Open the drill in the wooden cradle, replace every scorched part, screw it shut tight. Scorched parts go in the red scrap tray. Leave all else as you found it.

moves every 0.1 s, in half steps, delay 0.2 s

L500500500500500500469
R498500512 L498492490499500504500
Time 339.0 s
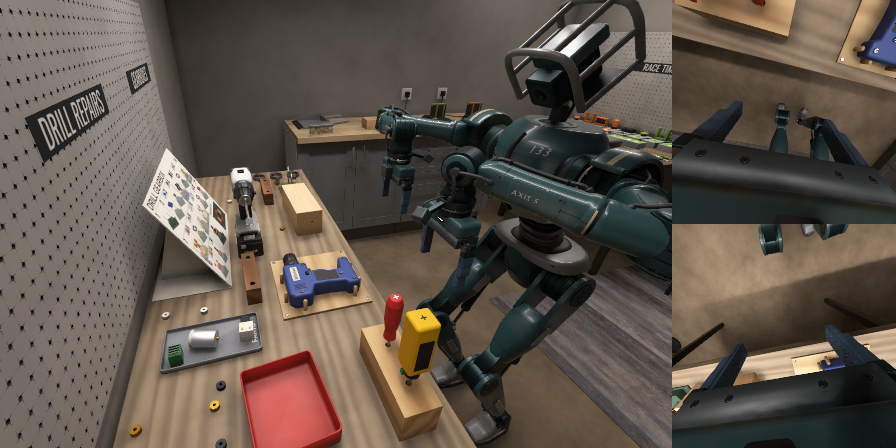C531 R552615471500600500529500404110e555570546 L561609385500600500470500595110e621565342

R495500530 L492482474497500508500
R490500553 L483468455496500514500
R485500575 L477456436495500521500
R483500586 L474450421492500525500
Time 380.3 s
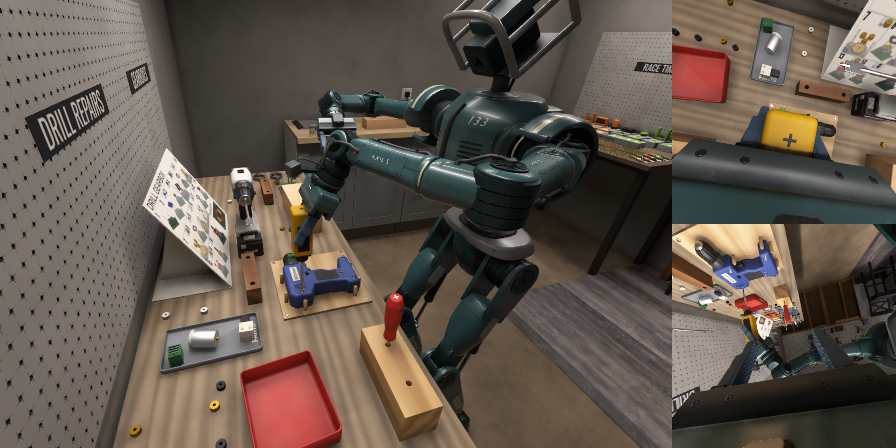C531 R513579474517549415598500520077e543563584 L484602399453587486471500596042e563553354

hold
hold
hold
hold
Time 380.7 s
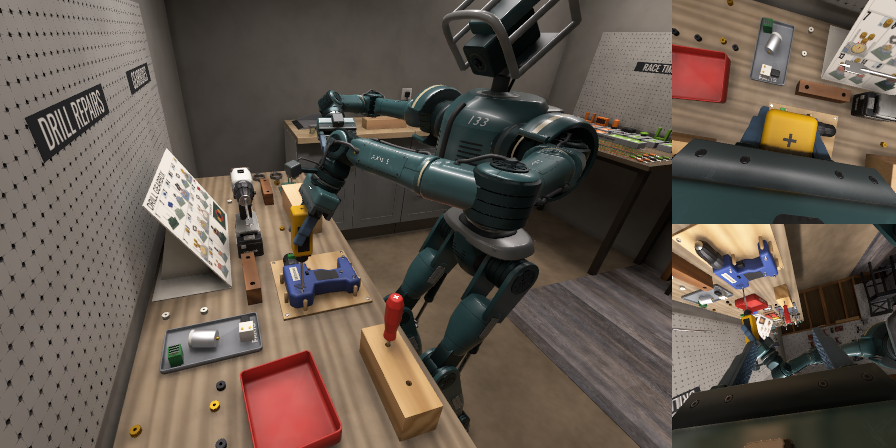C531 R513579474517549415598500520077e543563584 L484602400454587486471500596042e563553354

hold
hold
hold
hold
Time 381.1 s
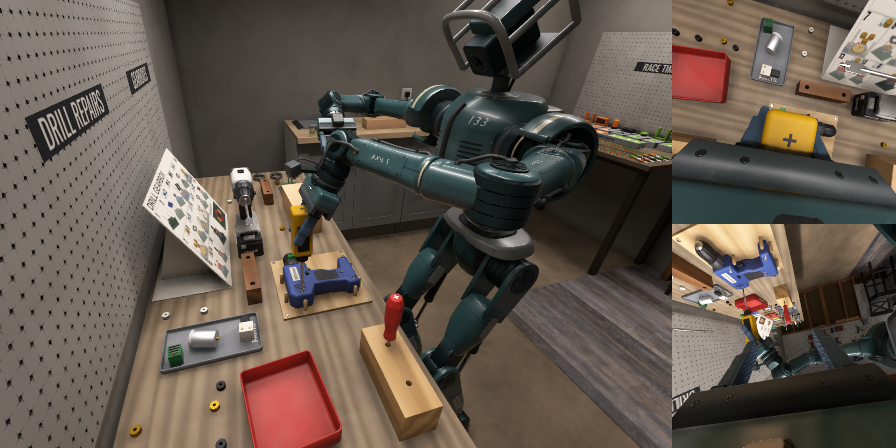C531 R513579474517549415598500520077e543563584 L484602400454587486471500596042e563553354

hold
hold
hold
hold
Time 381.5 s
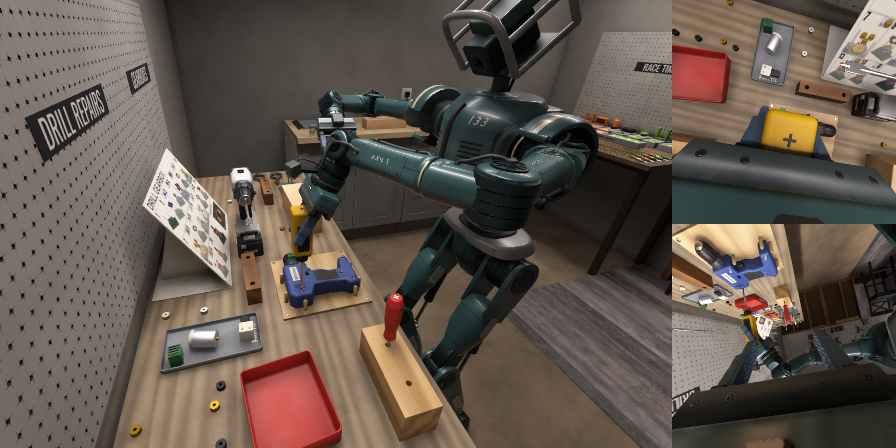C531 R513579474517549415598500520077e543563584 L484602399454587486471500596042e563553354

hold
hold
hold
hold
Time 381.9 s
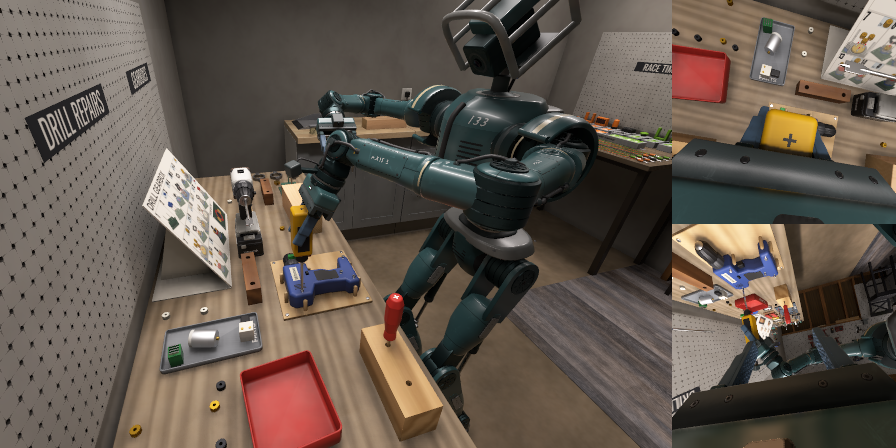C531 R513579474517549415598500520077e543563584 L484602399453587486471500596042e563553354

hold
hold
hold
hold
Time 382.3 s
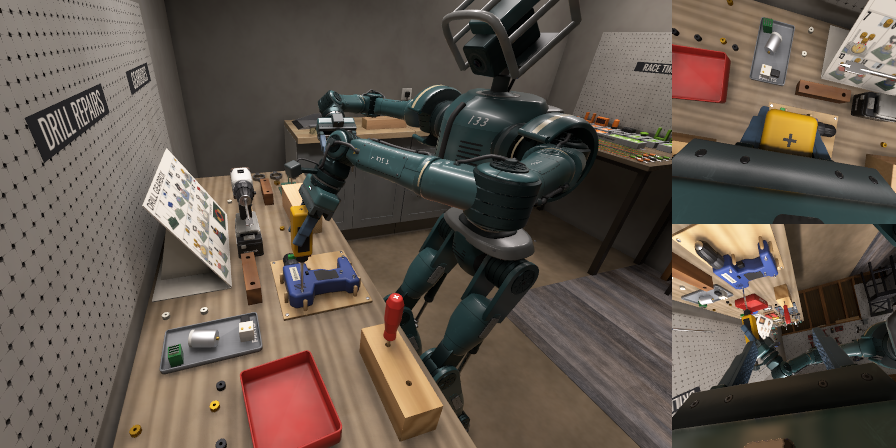C531 R513579474517549415598500520077e543563584 L484602399453587486471500596042e563553354

hold
hold
hold
hold
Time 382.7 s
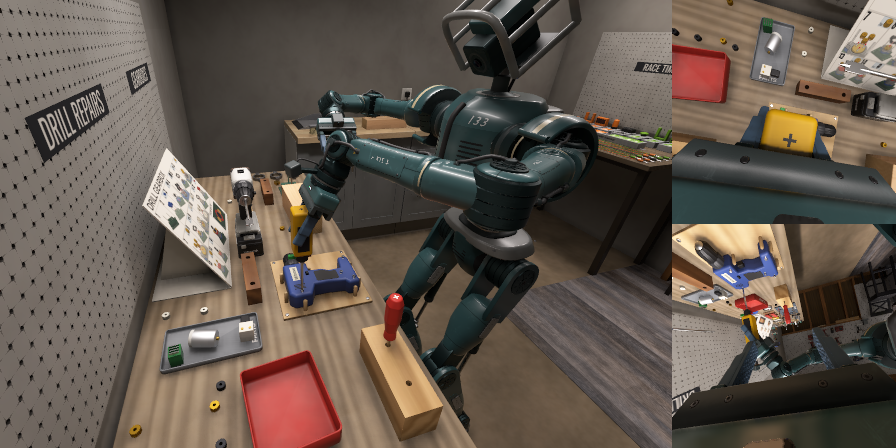C531 R513579474517549415598500520077e543563584 L484602399453587486471500596042e563553354

hold
hold
hold
hold
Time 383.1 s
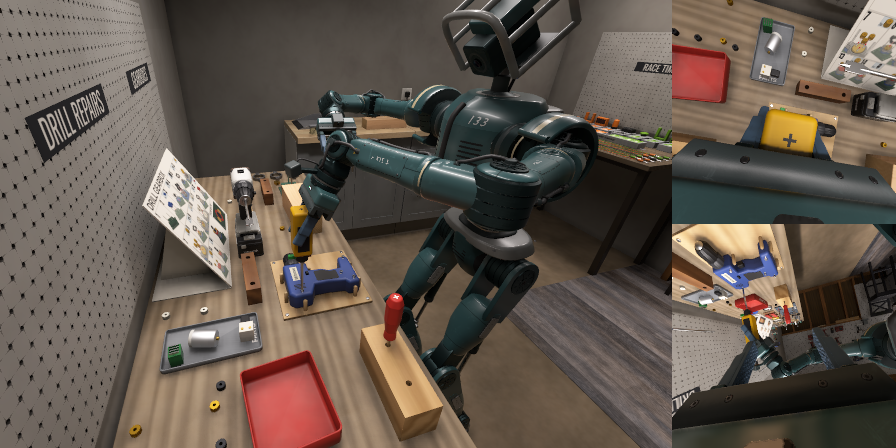C531 R513579474517549415598500520077e543563584 L484602399453587486471500596042e563553354

hold
hold
hold
hold
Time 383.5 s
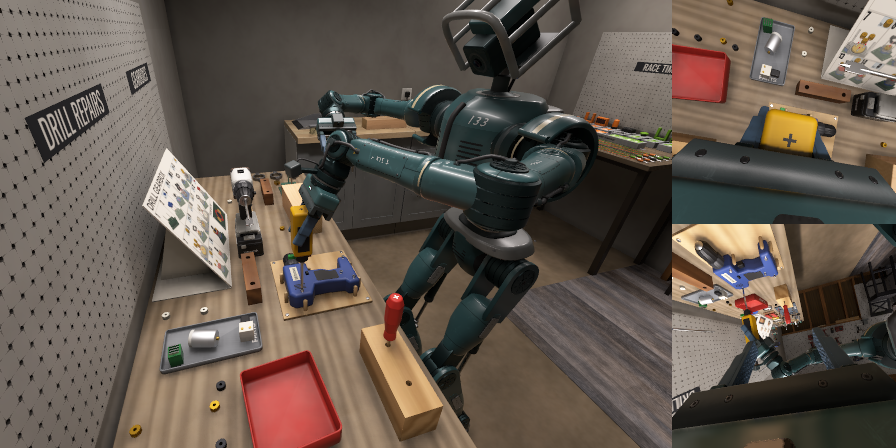C531 R513579474517549415598500520077e543563584 L484602399453587486471500596042e563553354

hold
hold
hold
hold
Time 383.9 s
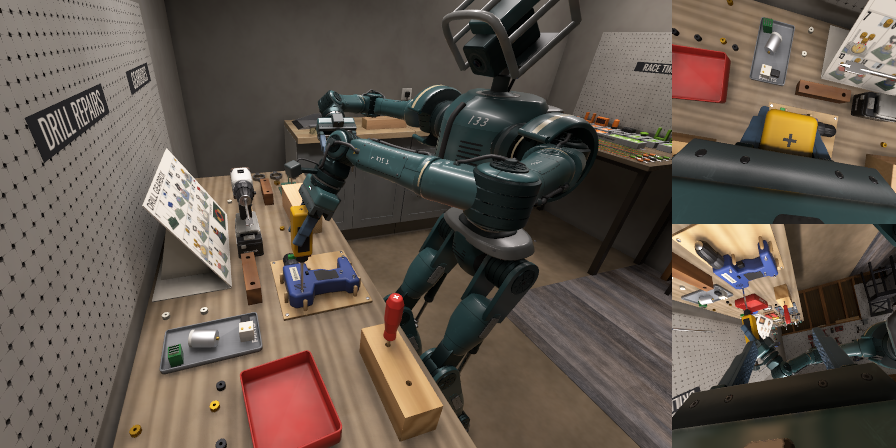C531 R513579474517549415598500520077e543563584 L484602399453587486471500596042e563553354

hold
hold
hold
hold
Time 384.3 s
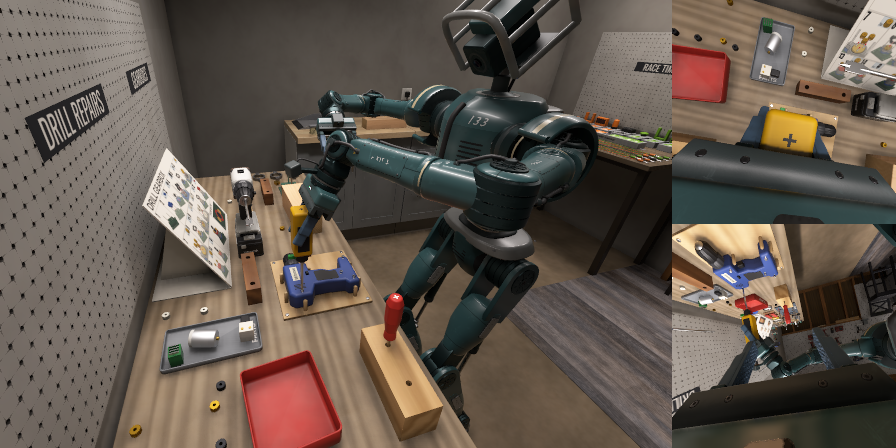C531 R513579474517549415598500520077e543563584 L484602399453587486471500596042e563553354

hold
hold
hold
hold
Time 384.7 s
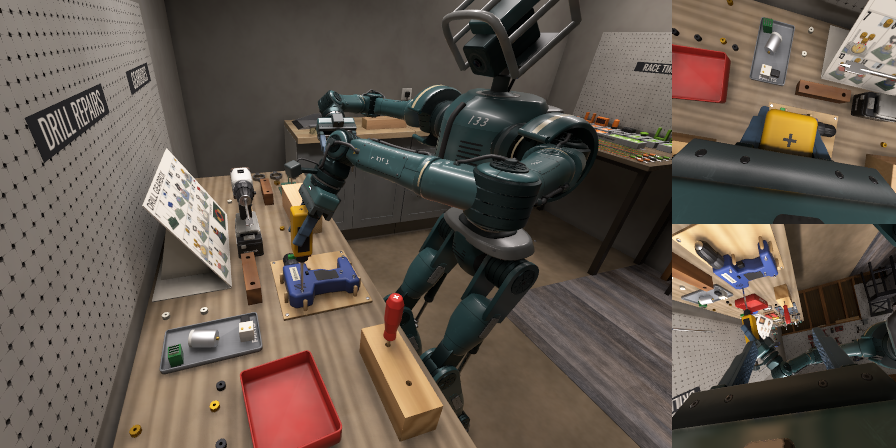C531 R513579474517549415598500520077e543563584 L484602399453587486471500596042e563553354

hold
hold
hold
hold
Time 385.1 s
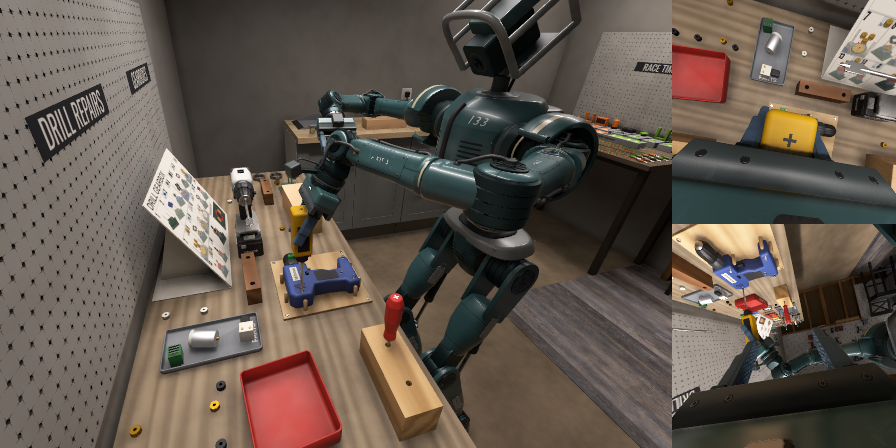C531 R513579474517549415598500520077e543563584 L484602399453587486471500596042e563553354

hold
hold
hold
hold
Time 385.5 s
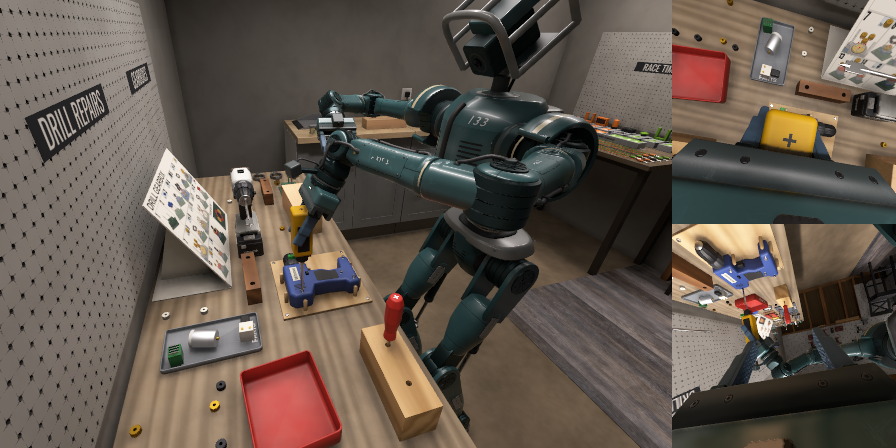C531 R513579474517549415598500520077e543563584 L484602399453587486471500596042e563553354

hold
hold
hold
hold
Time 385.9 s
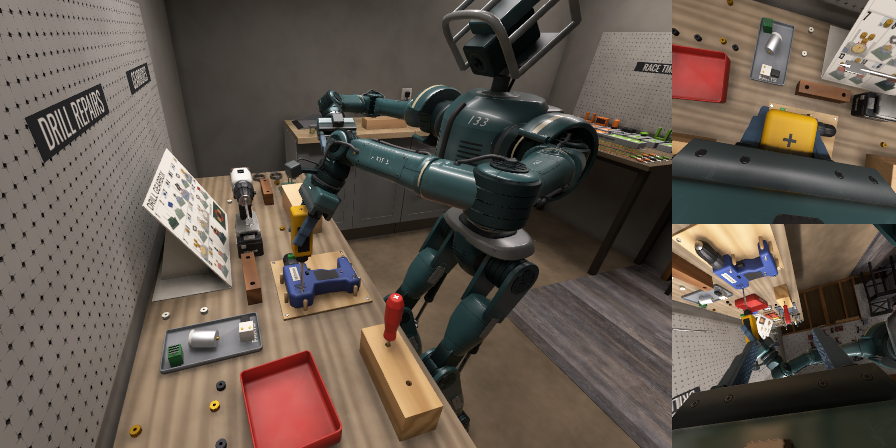C531 R513579474517549415598500520077e543563584 L484602399453587486471500596042e563553354

hold
hold
hold
hold
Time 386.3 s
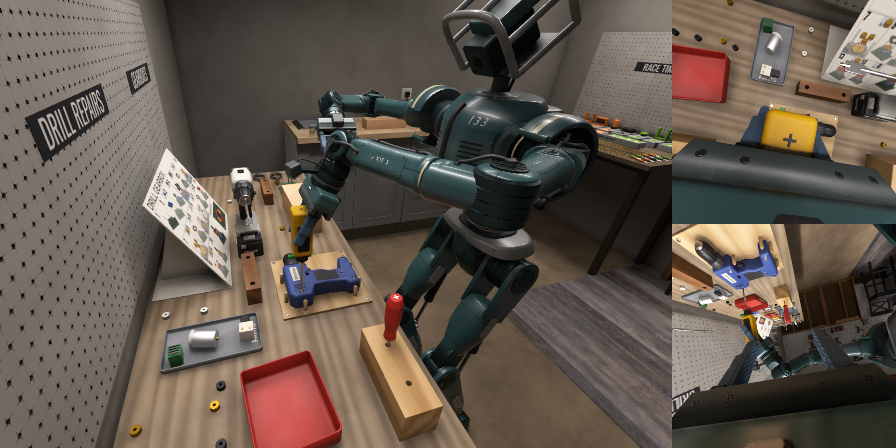C531 R513579474517549415598500520077e543563584 L484602399453587486471500596042e563553354

hold
hold
hold
hold
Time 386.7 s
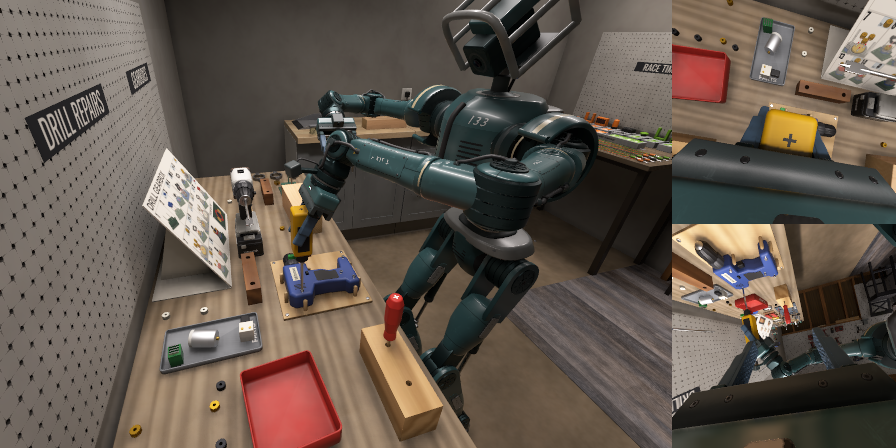C531 R513579474517549415598500520077e543563584 L484602399453587486471500596042e563553354

hold
hold
hold
hold
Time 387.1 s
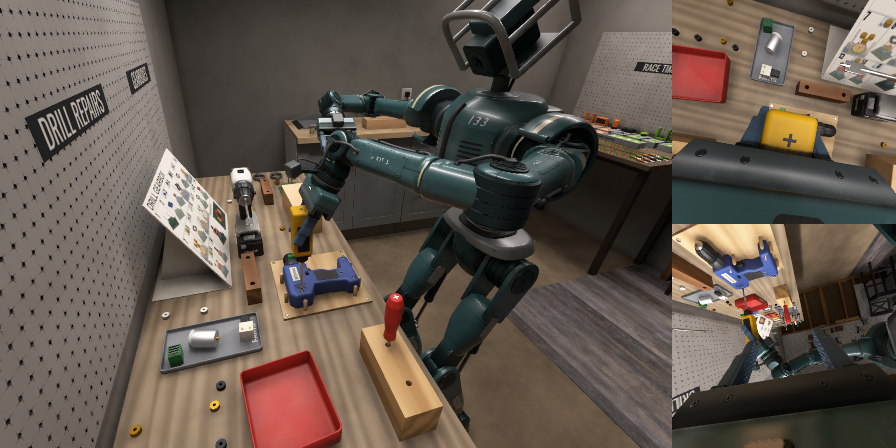C531 R513579474517549415598500520077e543563584 L484602399453587486471500596042e563553354

hold
hold
hold
hold
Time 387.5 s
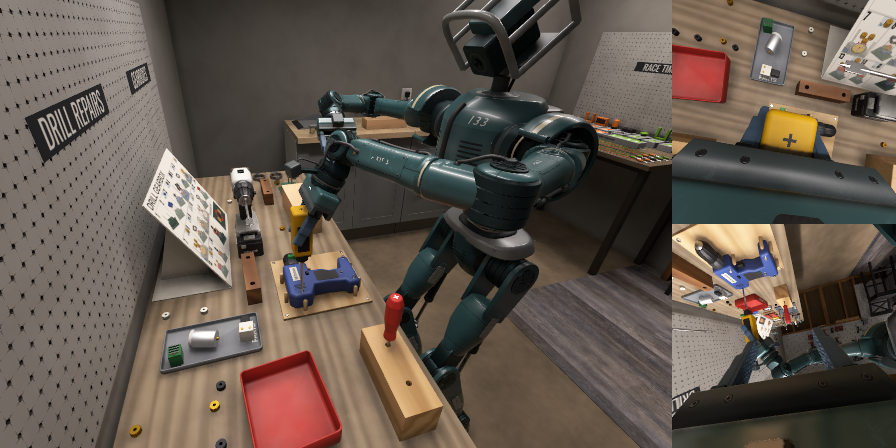C531 R513579474517549415598500520077e543563584 L484602399453587486471500596042e563553354

hold
hold
hold
hold
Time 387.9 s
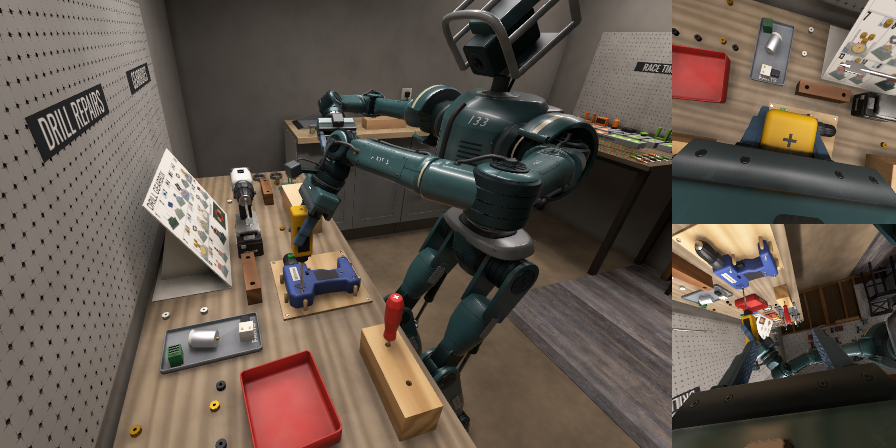C531 R513579474517549415598500520077e543563584 L484602399453587486471500596042e563553354

hold
hold
hold
hold
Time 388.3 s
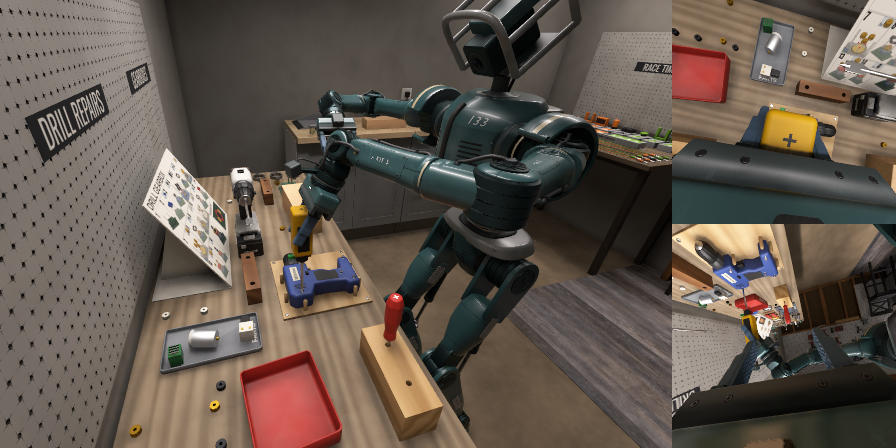C531 R513579474517549415598500520077e543563584 L484602399453587486471500596042e563553354

hold
hold
hold
hold
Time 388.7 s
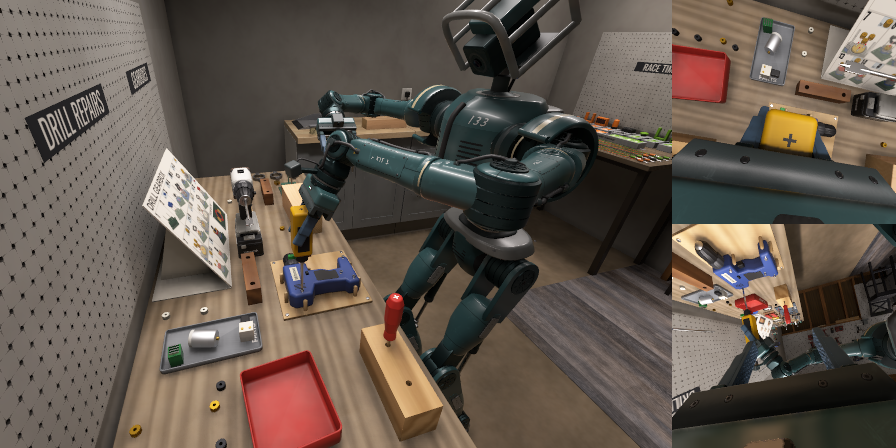C531 R513579474517549415598500520077e543563584 L484602399453587486471500596042e563553354

hold
hold
hold
hold
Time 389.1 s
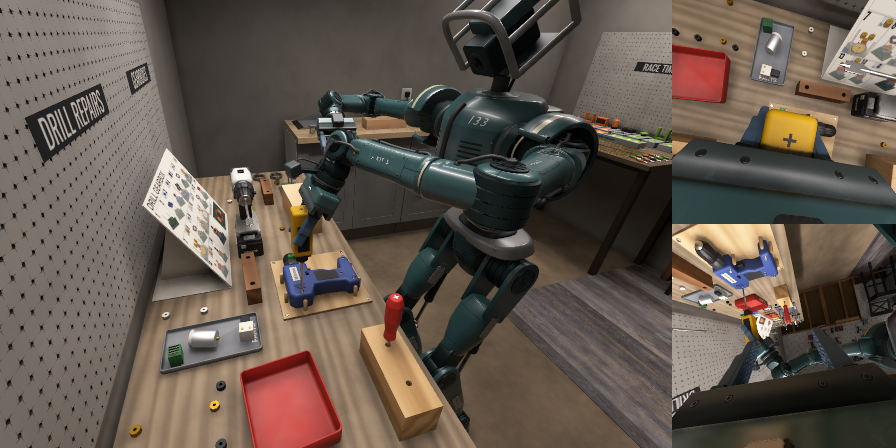C531 R513579474517549415598500520077e543563584 L484602399453587486471500596042e563553354

hold
hold
hold
hold
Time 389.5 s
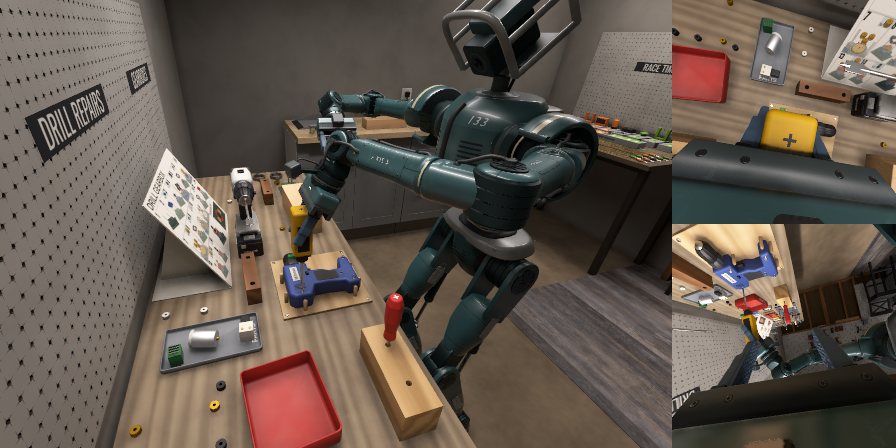C531 R513579474517549415598500520077e543563584 L484602399453587486471500596042e563553354

hold
hold
hold
hold
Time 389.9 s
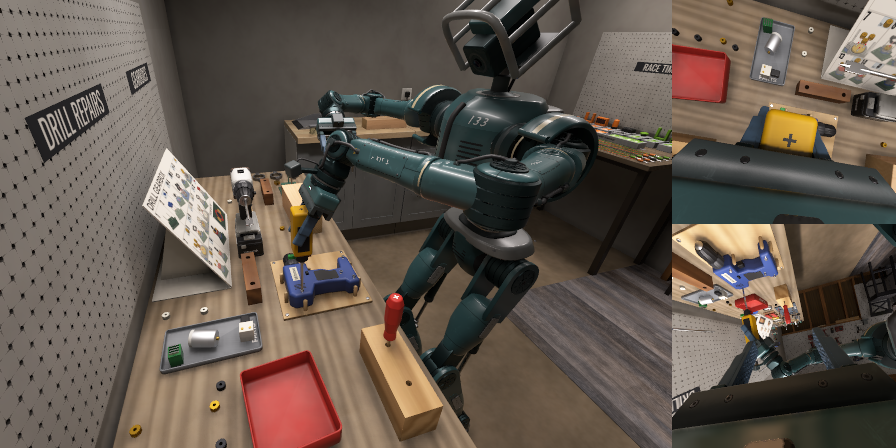C531 R513579474517549415598500520077e543563584 L484602399453587486471500596042e563553354

hold
hold
hold
hold
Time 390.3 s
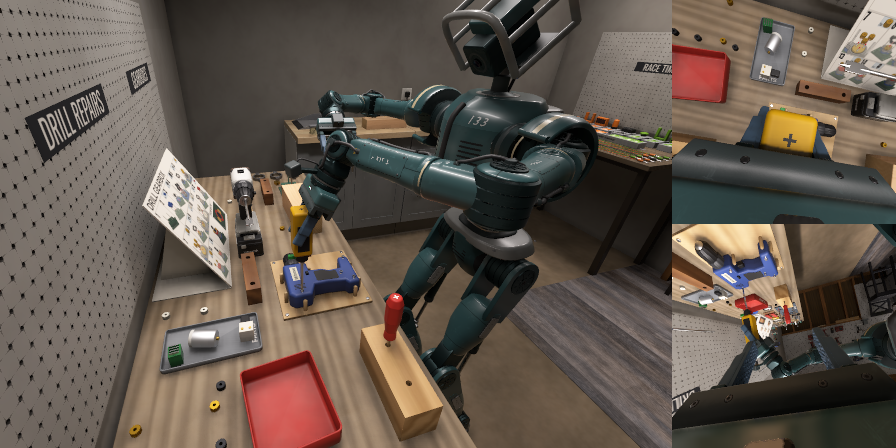C531 R513579474517549415598500520077e543563584 L484602399453587486471500596042e563553354

hold
hold
hold
hold
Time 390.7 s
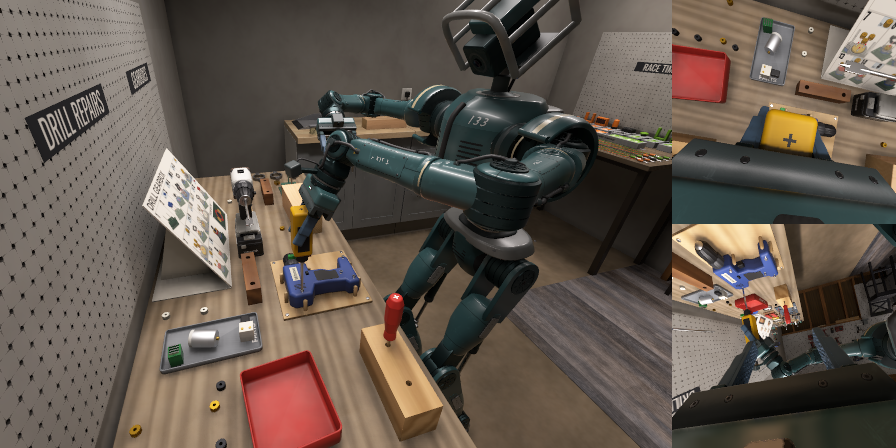C531 R513579474517549415598500520077e543563584 L484602399453587486471500596042e563553354

hold
hold
hold
hold
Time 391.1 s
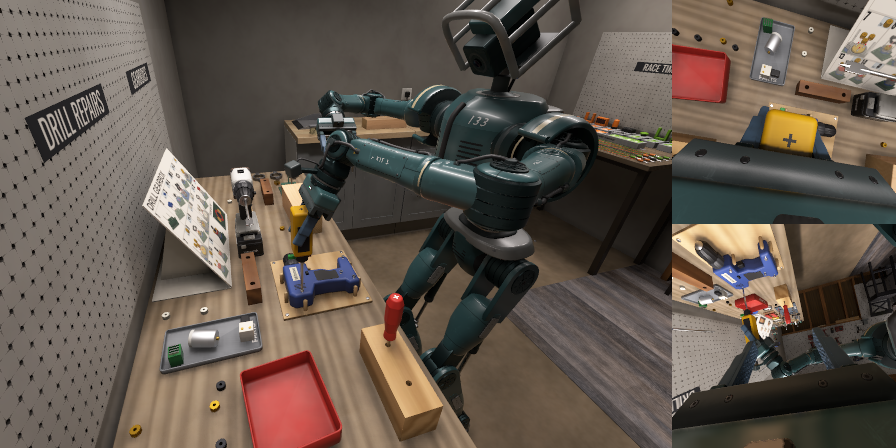C531 R513579474517549415598500520077e543563584 L484602399453587486471500596042e563553354

hold
hold
hold
hold
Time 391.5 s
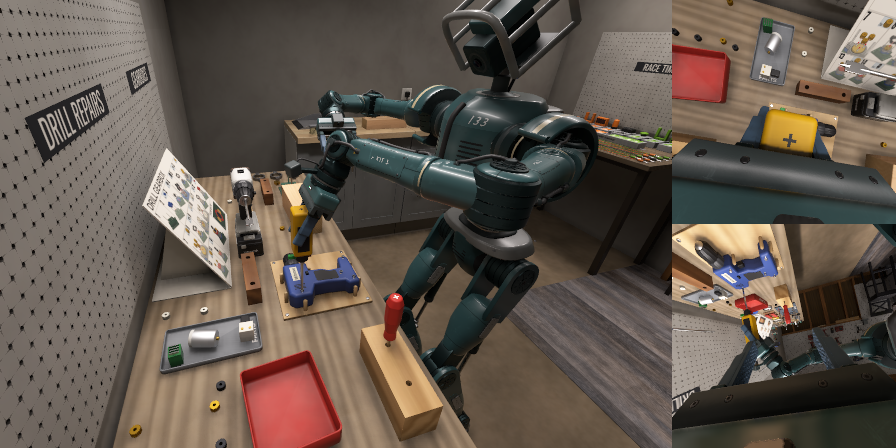C531 R513579474517549415598500520077e543563584 L484602399453587486471500596042e563553354

hold
hold
hold
hold
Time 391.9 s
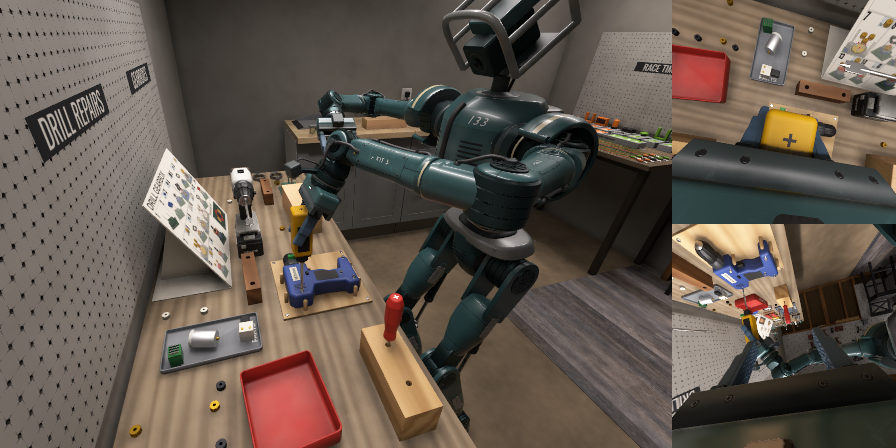C531 R513579474517549415598500520077e543563584 L484602399453587486471500596042e563553354

hold
hold
hold
hold
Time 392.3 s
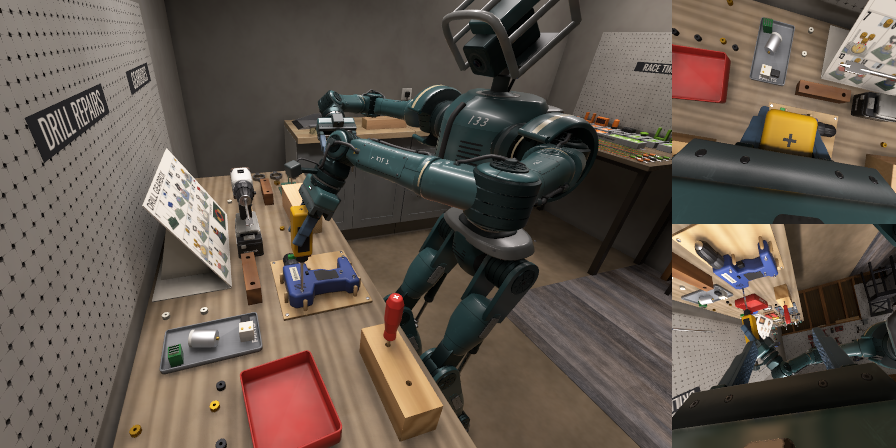C531 R513579474517549415598500520077e543563584 L484602399453587486471500596042e563553354

hold
hold
hold
hold
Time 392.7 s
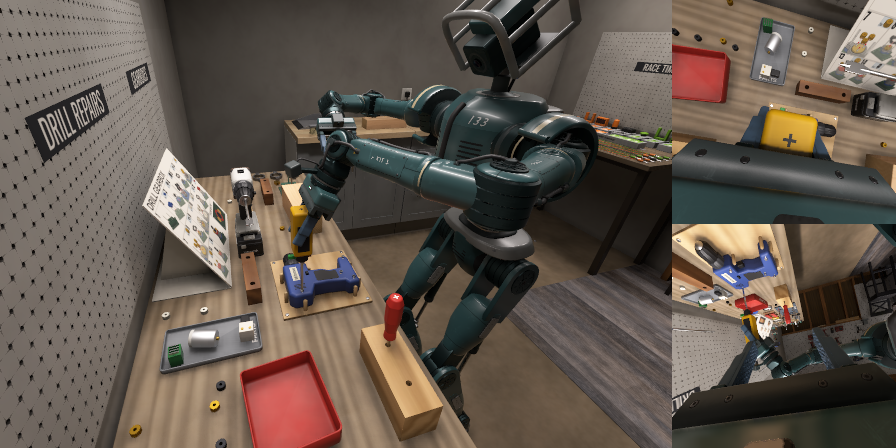C531 R513579474517549415598500520077e543563584 L484602399453587486471500596042e563553354

hold
hold
hold
hold
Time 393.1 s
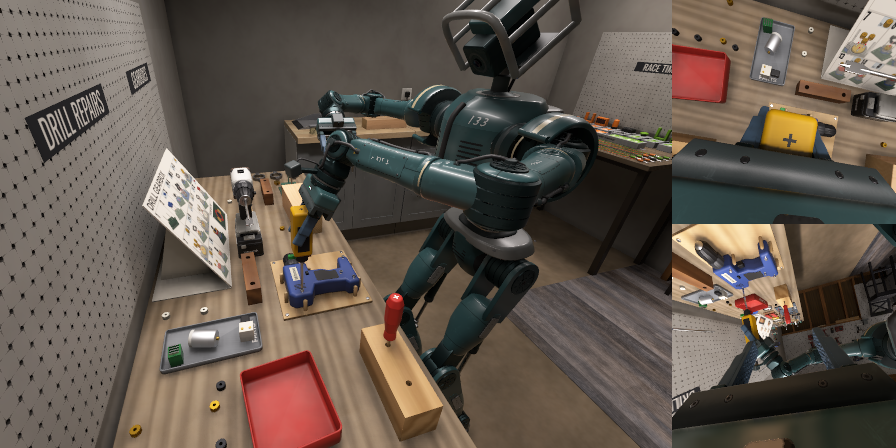C531 R513579474517549415598500520077e543563584 L484602399453587486471500596042e563553354

hold
hold
hold
hold
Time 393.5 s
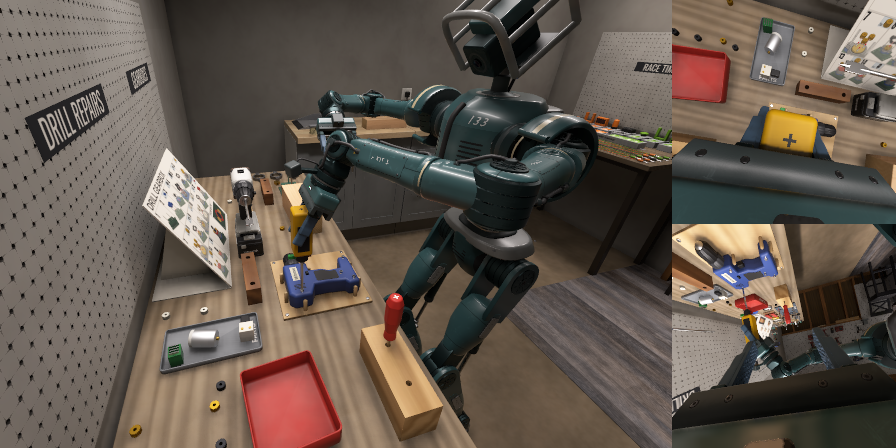C531 R513579474517549415598500520077e543563584 L484602399453587486471500596042e563553354

hold
hold
hold
hold
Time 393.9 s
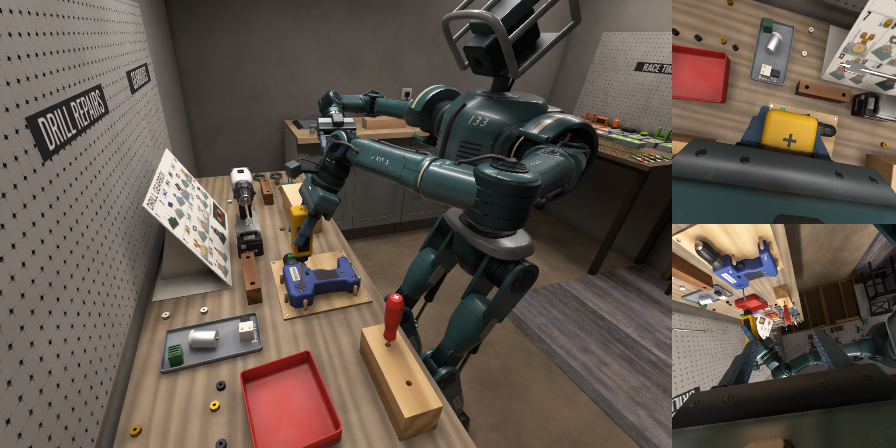C531 R513579474517549415598500520077e543563584 L484602399453587486471500596042e563553354

hold
hold
hold
hold
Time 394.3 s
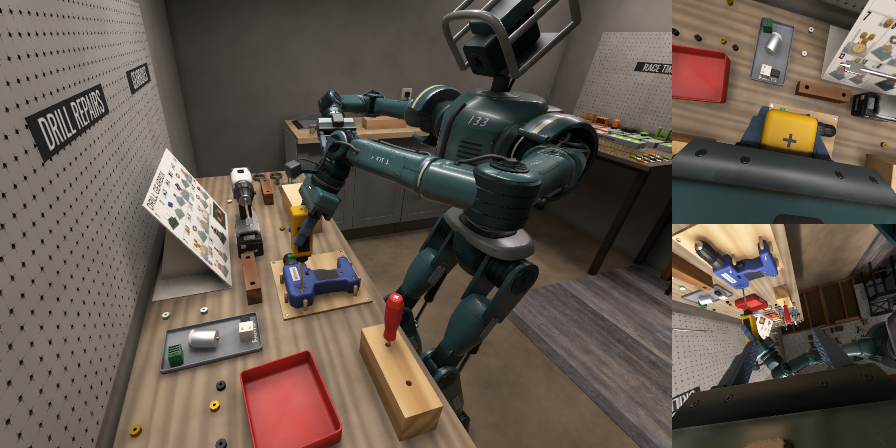C531 R513579474517549415598500520077e543563584 L484602399453587486471500596042e563553354

hold
hold
hold
hold
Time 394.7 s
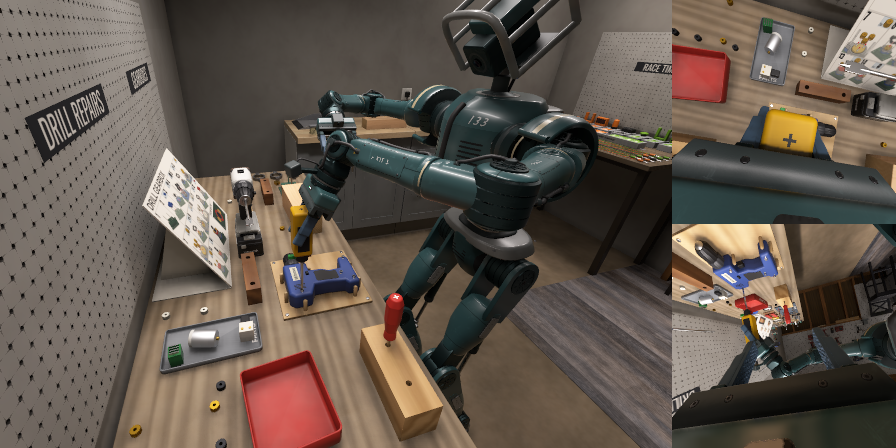C531 R513579474517549415598500520077e543563584 L484602399453587486471500596042e563553354

hold
hold
hold
hold
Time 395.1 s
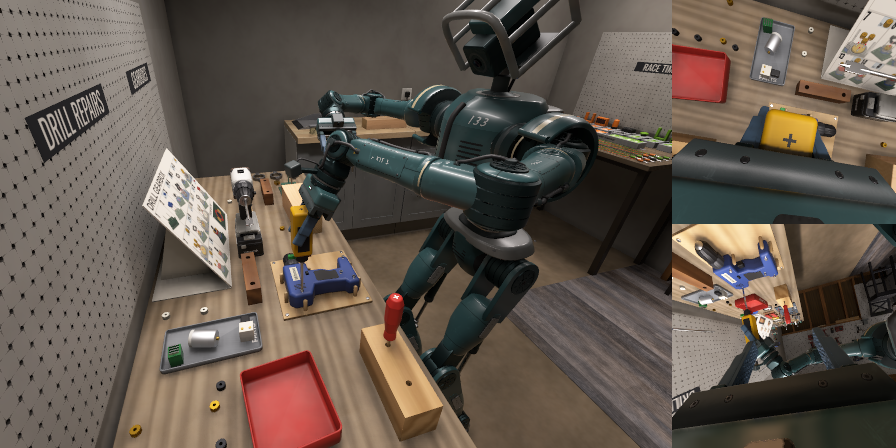C531 R513579474517549415598500520077e543563584 L484602399453587486471500596042e563553354

hold
hold
hold
hold
